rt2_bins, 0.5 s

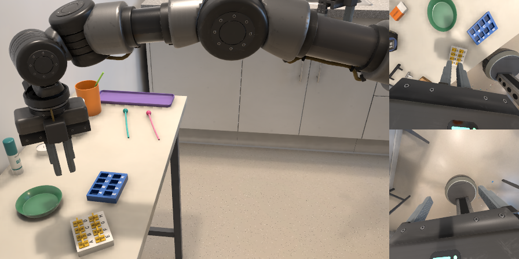R 457 16 258, 0 0 -100, 0 -100 0, 110. L 467 790 160, 0 0 -100, -23 -97 0, 13. Camera -106 934 572, 67 -52 -53, -62 -79 -1

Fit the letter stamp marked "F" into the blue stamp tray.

0 128 128 128 128 128 128 0 128 128 94 128 128 128 225
